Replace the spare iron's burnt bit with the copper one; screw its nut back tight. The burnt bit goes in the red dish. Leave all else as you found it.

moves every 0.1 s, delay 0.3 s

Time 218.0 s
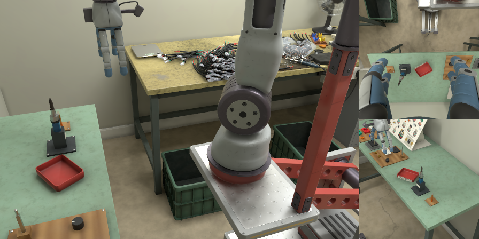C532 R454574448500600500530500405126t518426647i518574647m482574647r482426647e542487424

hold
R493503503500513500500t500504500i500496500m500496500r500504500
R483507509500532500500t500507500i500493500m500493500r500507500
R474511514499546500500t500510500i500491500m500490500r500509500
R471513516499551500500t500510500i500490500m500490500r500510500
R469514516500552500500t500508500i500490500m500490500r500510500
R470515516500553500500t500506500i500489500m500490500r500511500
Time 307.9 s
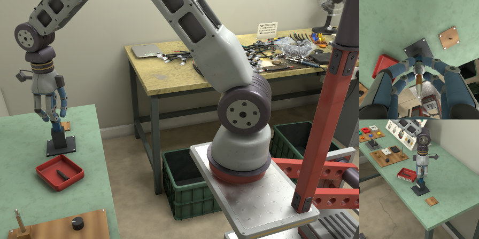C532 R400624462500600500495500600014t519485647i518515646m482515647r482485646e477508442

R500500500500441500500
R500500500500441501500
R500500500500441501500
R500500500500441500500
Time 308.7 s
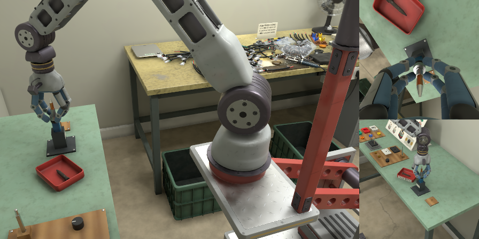C532 R400624462500600500401500485014t519485647i518515646m482515647r482485646e477508442

R500500500500441500500
R500500499500441500500
R500501500500441500500
R500500500500441501500t500503500i500499500m500498500r500501500
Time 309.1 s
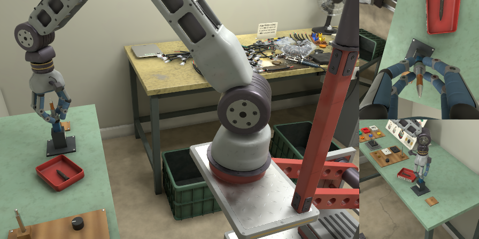C532 R401624462500600500445500417014t519485647i518515646m482515647r482485646e477508442

R500500500500441501500t500506500i500496500m500495500r500505500
R500499500500441500500m500495500
R500500500501440500500t500506500i500496500m500495500r500505500
R500500500500444500500t500506500i500495500m500495500r500505500
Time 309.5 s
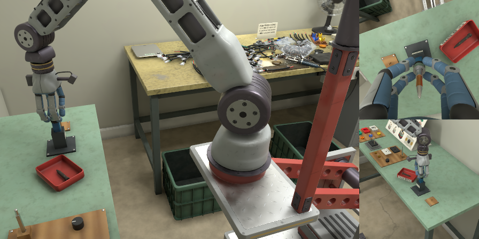C532 R400624462500600500524500403012t519487647i518515646m482514647r482485646e477508442

R500500500500464500500m500495500r500505500
R500500500500486500500i500495500m500495500r500505500
Ri500495500m500499500r500502500
Rt500507497i500492497m500491496r500508496
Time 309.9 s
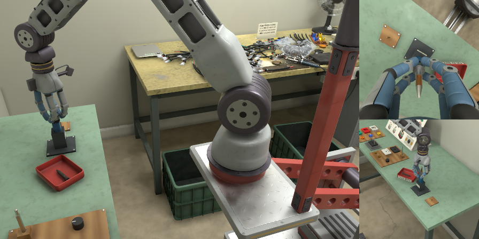C532 R400624462500600500586500449000t519494647i518510647m482509647r482491647e477509442

R500500500500504500500t500513493i500484491m500483491r500517491
R500500500500523500500t499518490i500478486m500477486r500523486
R500500500500544500500i500479488r500522488
R500500500500556500500t499516491i500479488m500478488
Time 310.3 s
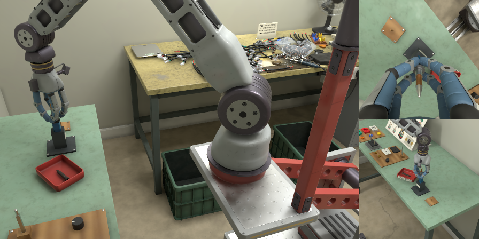C532 R400624462500600500589500454000t519495647i518507647m482506647r482493647e477508442

R500500500500559500500
R500500500500560500500
R500499500500559500500t500513493i500483491m500480489r500519490
R500499501500559500500t500514492i500480490m500478488r500521489
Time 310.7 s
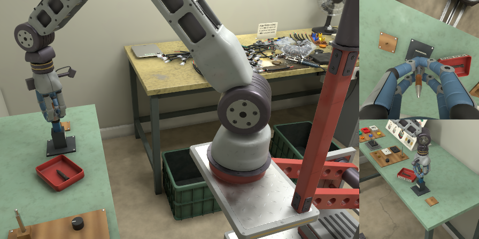C532 R400624462500600500546500411000t519498646i518505645m482505646r482494646e477508442

R500500501500559500500
R501500500499560500500r500521488
R501500500499559500500
R500500500500559500500
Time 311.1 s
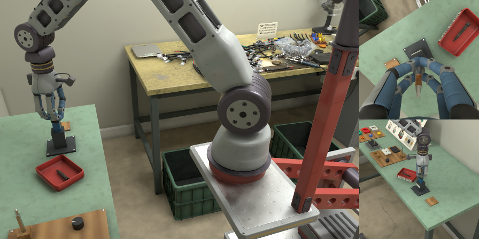C532 R400624462500600500465500406000t519498646i518505645m482505646r482495646e477508442

R500500500500559499500
R500500500500560500500i500481489
R500499500500560500500r500519490
R500499500500559500500
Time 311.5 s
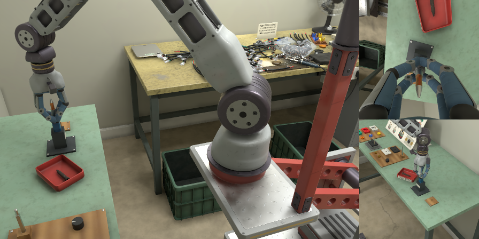C532 R400624462500600500407500463000t519498646i518505645m482503645r482497645e477509442

R500500500500559500500
R500500500500559500500
R500500500500559500500
R500500500500559500500
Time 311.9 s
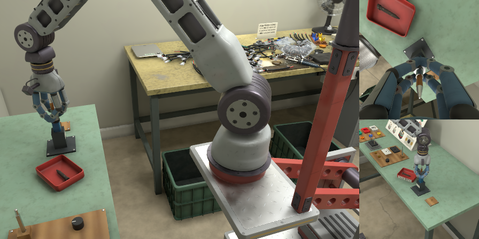C532 R400624462500600500410500544000t519498645i518505645m482504646r482497645e477509442

R500500500500560500500
R500500500500560500500
R501500501500559500500
R501500501500559500500
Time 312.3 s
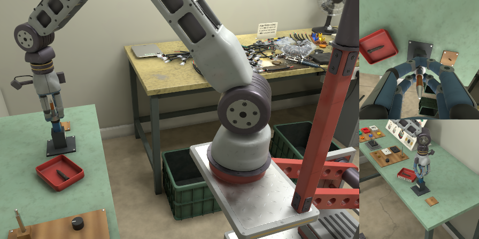C532 R400624462500600500472500596000t519498645i518505645m482504646r482497645e477509442

R501500500500559500500t499513493i500483491m500481489r500517491
R500500500500559500500t499515492i500481489m500479487r500519489
R500500500500559500500i500482490m500479488
R500500500500560500500t499507496i500490494m500488493r500510494
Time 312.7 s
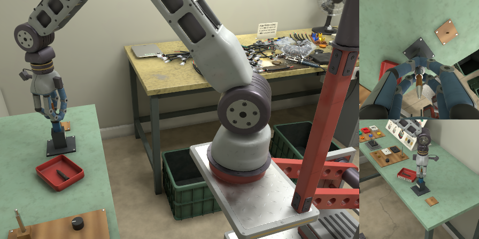C532 R400624462500600500553500585000t519497646i518505645m482504646r482496645e477509442

R501500500500556500500t500491500i500506500m500506499r500493500
R500500500500536500500t500481501i500517502m500518501r500481502
R500499500500515500500t500479501i500521503m500520502r500480502
Rt499485501i500516502r500481502
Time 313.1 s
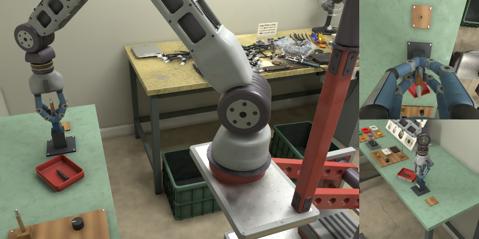C532 R400625462500600500598500518000t519497646i518505644m482504646r482496645e477509442

Rt500495500i500507500r500493500
R500500500500496500500i500501500m500502500
R500500500500478500500t500501500r500501500
R500500500500459500500t500501500r500501500
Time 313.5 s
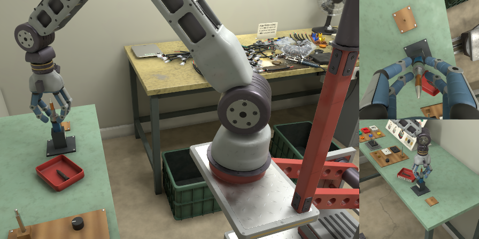C532 R401624462500600500600500496032t518475647i518523647m482523647r482476647e477509442

R501500499500448500500
R502500498500446500500
R504500497500446500500
R506500498500446500500
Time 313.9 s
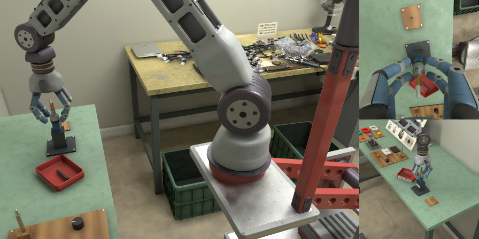C532 R401624462500600500594500533032t519476647i518524647m482523647r482476646e477508442

R508500500500446500500
R508501502500446500500
R506500505500446500500
R504500507500446500500
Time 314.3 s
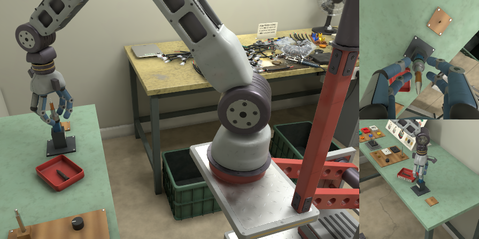C532 R402624461500600500545500589031t519476647i518523647m482523647r482476646e478507442

R501500508500446500500
R498500508500446500500
R495500507500446500500
R494500505500447500500t500502500i500498500m500498500r500501500
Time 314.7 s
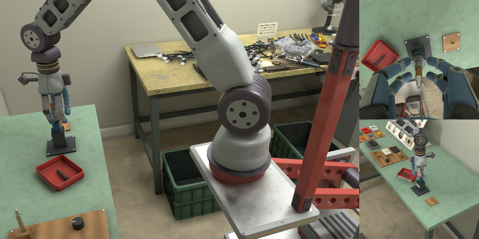C532 R405624463500600500471500596031t519476647i518523647m482523647r482476646e479507443

R493500504500446500500t500505500i500495500m500494500r500505500
R492500503500446500500t500505500i500495500
R492500502500446500500t500505500i500495500m500494500r500505500
R492500500500446500500t500505500i500500499m500494500r500505500
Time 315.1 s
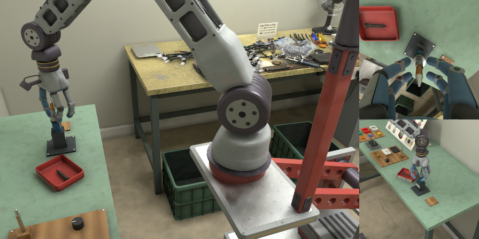C532 R403624466500600500413500550029t519477647i518522647m482523647r482477646e478508444

R492500498500446500500t500500499i500501500m500494500
R492500496500446500500t500499499m500494499r500505500
R493500495500446501500m500494500r500505500
R494500495500449501500m500495500r500505500
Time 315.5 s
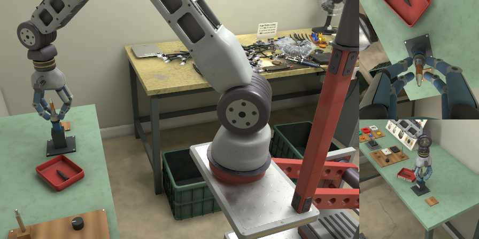C532 R400624467500600500403500476023t519482647i518521647m482515647r482483646e476510444

R496500497500467500500m500495500r500505500
Rt500499500m500495500r500505500
R500500500500498500500m500496500r500505500
Rr500505500
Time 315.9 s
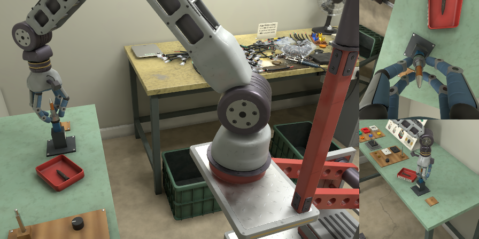C532 R397624465500600500443500418025t519480646i518521647m482509647r482488647e474511444

Rt500508498i500486496m500487494r500512495
Rt500527487i500461479m500463473r500535475
R500500501500506500500t500501500i500497499m500496498r500504498
R501500502500517500500t500519492i500472486m500471482r500529483
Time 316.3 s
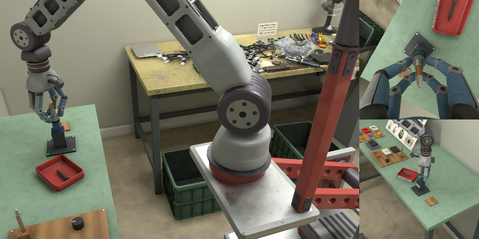C532 R397624464500600500448500415025t519480646i518521647m482506647r482492647e474511444

R503500503500531500500t500535479i500452466m500454458r500547460
R505500504500544500500t500543468i500444448m500447439r500553441
R506500504500552500500i500445449m500448440
R508500503500555500500r500552442
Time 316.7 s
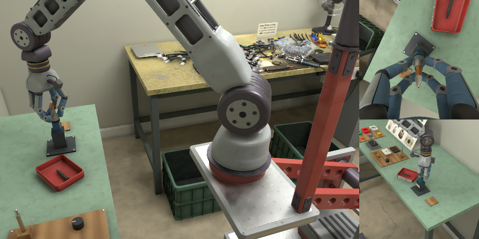C532 R397625465500600500435500424019t519482646i518517646m482504646r482494646e475511444

R508500501500556500500t499541470i500444449r500552443
R508499500499556500500
R508499498499556500500
R508499497500555499500
